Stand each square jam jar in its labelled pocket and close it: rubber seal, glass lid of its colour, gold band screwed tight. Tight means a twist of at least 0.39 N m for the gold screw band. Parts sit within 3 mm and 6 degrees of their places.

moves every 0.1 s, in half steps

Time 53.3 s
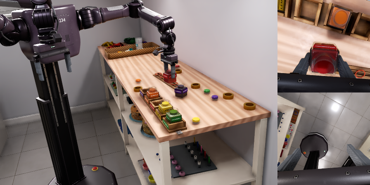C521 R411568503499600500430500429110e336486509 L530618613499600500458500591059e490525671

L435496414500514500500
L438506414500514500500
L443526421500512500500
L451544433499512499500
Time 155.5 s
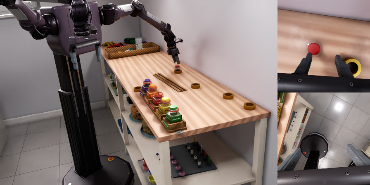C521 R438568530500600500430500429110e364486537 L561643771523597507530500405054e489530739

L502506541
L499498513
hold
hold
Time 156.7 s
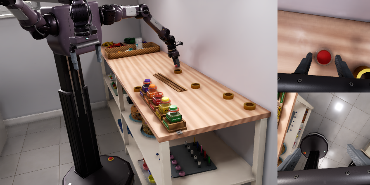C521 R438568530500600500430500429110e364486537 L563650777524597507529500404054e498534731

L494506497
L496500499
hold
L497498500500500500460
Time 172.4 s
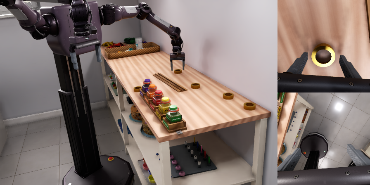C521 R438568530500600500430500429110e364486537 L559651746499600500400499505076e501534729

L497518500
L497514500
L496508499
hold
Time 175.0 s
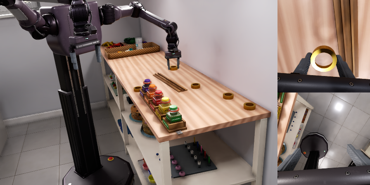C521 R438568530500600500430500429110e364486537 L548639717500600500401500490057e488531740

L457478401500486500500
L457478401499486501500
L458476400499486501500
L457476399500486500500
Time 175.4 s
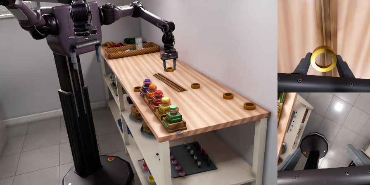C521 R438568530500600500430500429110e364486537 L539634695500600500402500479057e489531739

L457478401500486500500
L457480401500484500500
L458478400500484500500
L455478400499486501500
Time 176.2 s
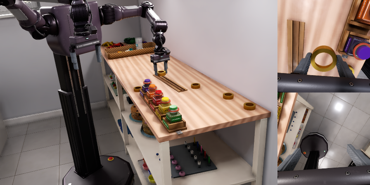C521 R438568530500600500430500429110e364486537 L521625651500600500409500458057e509531719

L458476400500484500500e550490409
L457480401499486501500e541494403
L455482400499486501500e537494399
L457490404500486500500e529490394
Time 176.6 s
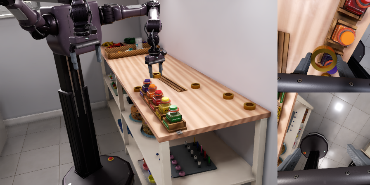C521 R438568530500600500430500429110e364486537 L512621629499600500414500448057e518529698

L462510416500486500500e520498399
L471530432499486499500e512510416
L481540462
L494536492
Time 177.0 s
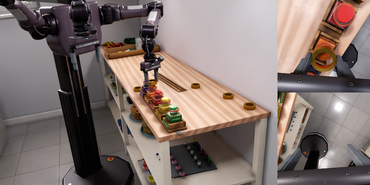C521 R437568530500600500430500429110e364486537 L505626614500600501419500441057e521530681

L500518503
hold
hold
hold
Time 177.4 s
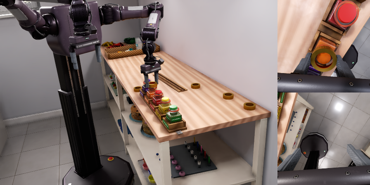C521 R437568530500600500430500429110e363486537 L506629614500600500419500441057e521532681

hold
hold
L499500501
hold
hold
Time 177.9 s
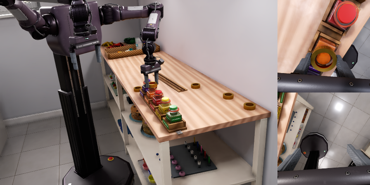C521 R437568530500600500430500429110e364486537 L506629614500600500419500441057e521532680

L499498501
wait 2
L499504501500486500500
L499510501500472500500
L499510501500468500500
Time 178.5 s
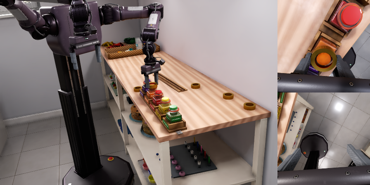C521 R437568530500600500430500429110e364486537 L506630614500600500426500433057e521533680

L499506501500470500500
L499504501500482500500
L499504504500494500500
L497506503
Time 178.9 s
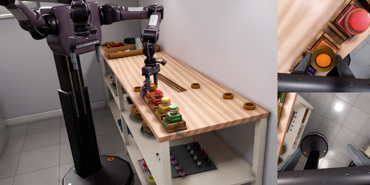C521 R437568530500600500430500429110e364486537 L506631614500600500436500423057e521534680

L497510503500508500500
L499506501500546500500
L499502501500586500500e501488490
L497502503500602500500
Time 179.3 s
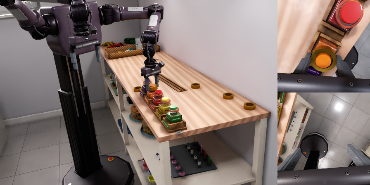C521 R437568530500600500430500429110e364486537 L506633614500600500414500448057e521533680

L499502504500606500500e500486489
L499502504500608500500
L499502504500608500500e501484490
L499502504500606500500
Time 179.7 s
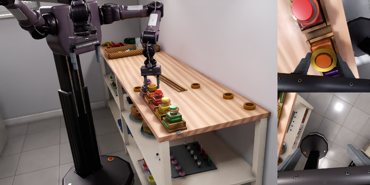C521 R437568530500600500430500429110e364486537 L506633614500600500404500526057e521530678

L499500504500608500500
L499500504499608501500e498484487
L500500503500608500500
L497500503500608500500
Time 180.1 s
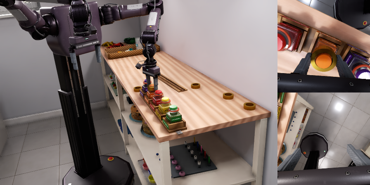C521 R437568530500600500430500429110e364486537 L506633614500600500454500589057e521526676

L499500501500606500500
L499500501499606501500
L499500501499608501500
L497500503500608500500e500504494
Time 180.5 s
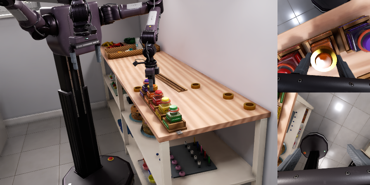C521 R437568530500600500430500429110e364486537 L506633614500600500533500594057e520524675

L497500503500606500500e501508501
L499500504500606500500
L500500503500608500500e500508497
L497500503501608501500
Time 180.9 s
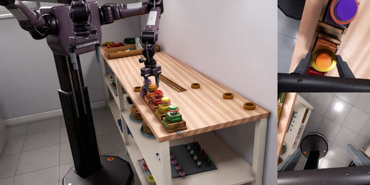C521 R437568530500600500430500429110e364486537 L506633614500600500591500541057e521525676

L497500503500606500500e500502494
L497500503500606500500e500506497
L497500503501606501500
L499500504501608501500e500502494
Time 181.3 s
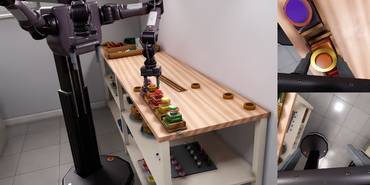C521 R437568530500600500430500429110e363486537 L506633614500600500592500462057e521525676

L499500504500608500500
L499500504500608500500
L497500503500608500500
L497500503500608500500
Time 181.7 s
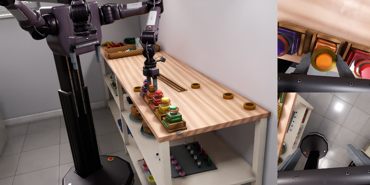C521 R437568530500600500430500429110e363486537 L506633614500600500535500406057e520523675

L497498503500600500500
L497498503500562500500
hold
hold
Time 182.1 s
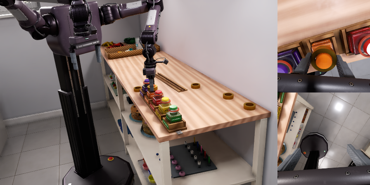C521 R437568530500600500430500429110e363486537 L506633614500600499488499401057e520521674

hold
L499498504501500501510
L499498504501500501509
hold
L499498501
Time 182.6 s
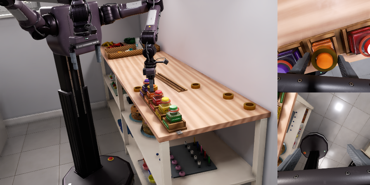C521 R437568530500600500430500429110e363486537 L505633614499600500488500401067e520521674

hold
L499500499501468499500
L500500500501422499500
L499498501500398500500
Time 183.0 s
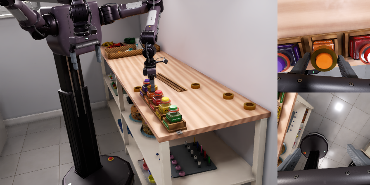C521 R437568530500600500430500429110e364486537 L506634614500600501516501401066e520523674

L499498501499392499500e501516507
L499498501500392500500
L499498501500394500500
L500500503500394500500
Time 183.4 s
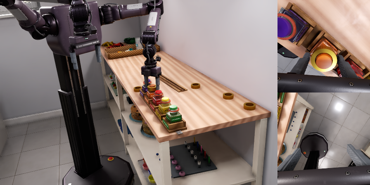C521 R437568530500600500430500429110e364486537 L506633614499600500583501444066e521527677

L499500501500392500500
L499498501501392499500e501514501
L499498501501392499500
L497498500500392500500
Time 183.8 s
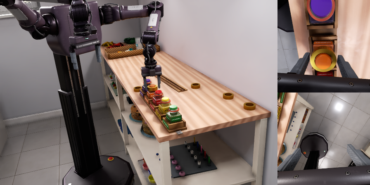C521 R437568530500600500430500429110e364486537 L506633614500600501597500523066e521531678

L497500500500392500500e500512500
L497500503500394500500
L499498501500394500500
L499498501501392499500
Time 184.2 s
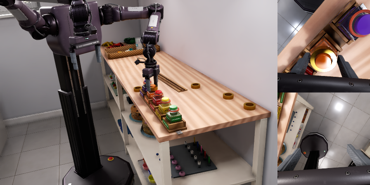C521 R437568530500600500430500429110e364486537 L506633614499600500550500587066e521534680

L499498501501392499500
L497498500500392500500e500510503
L499500501500392500500
L499500501500394500500
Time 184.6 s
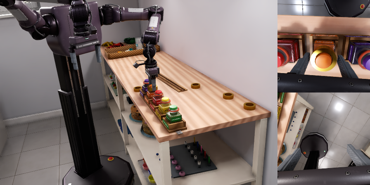C521 R437568530500600500430500429110e364486537 L506633614499600500470500595066e520537681

L499498501500392500500
L499498501501392499500e500506497
L497500503501392499500
L497498500500392500500
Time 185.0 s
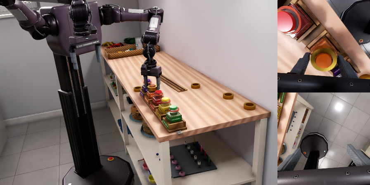C521 R437568530500600500430500429110e364486537 L506633614500600500410500543066e520539682

L499498501500392500500e500502497
L500498503500392500500e501490493
L499498501500394500500
L497500500500426500500
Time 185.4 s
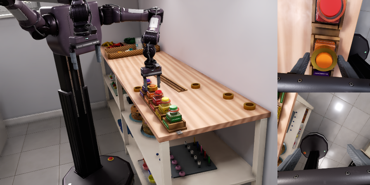C521 R437568530500600500430500429110e364486537 L506633614500600500407500463066e520539682

L499500501500468500500
hold
L499498501500500500460
L499498501500502500460
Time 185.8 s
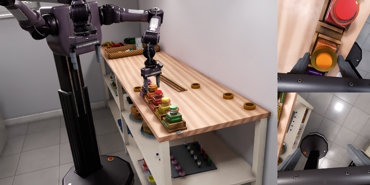C521 R437568530500600500430500429110e364486537 L506633614500600500413500450066e520540682

L499498501500502500460
L499498501500500500460
L499498501500502500490
L499498501500532500490
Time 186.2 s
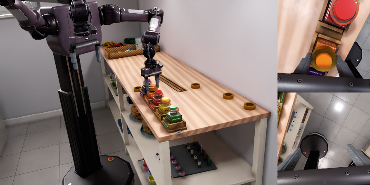C521 R437568530500600500430500429110e364486537 L506633614500600500413500451056e520540682

L499500501500574500490
L499500501500598500500e503486491
L499500501500602500500
L499500501500604500500
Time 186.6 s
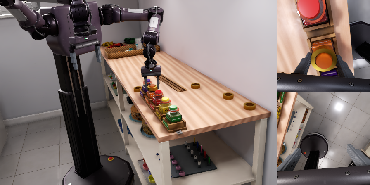C521 R437568530500600500430500429110e364486537 L506634614500600500401500515056e520538681

L499500501500604500500
L499500501500604500500e503484494
L497500503499604501500
L497500503499604501500
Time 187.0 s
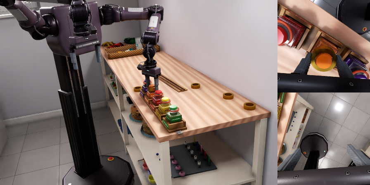C521 R437568530500600500430500429110e364486537 L506634614500600500441500581056e521535680

L497500503500604500500
L497500503500604500500e501484490
L497500503499604501500
L497500503500604500500
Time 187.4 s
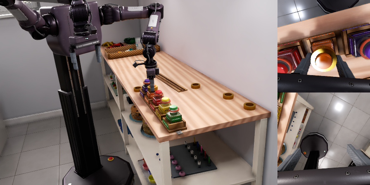C521 R437568530500600500430500429110e364486537 L506634614500600500516500599056e521532679

L497500503500604500500
L499500504501606501500e501482490
L499500504501604501500
L499500504500604500500
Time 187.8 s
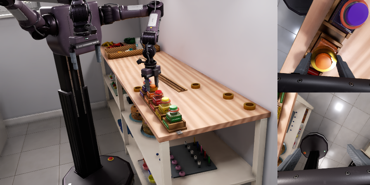C521 R437568530500600500430500429110e363486537 L506634614500600500582500558056e521529677

L499500504500604500500
L499500504501604501500e500480486
L499500504501604501500
L499500504501604501500e500494492
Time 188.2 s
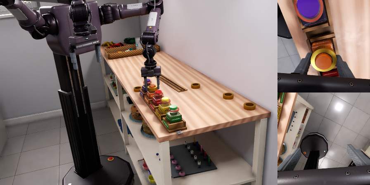C521 R437568530500600500430500429110e364486537 L506634614500600500598500483056e521525676

L499500504500606500500
L499500504500606500500e500500497
L499500501500616500500e500506494
L496500501500620500490
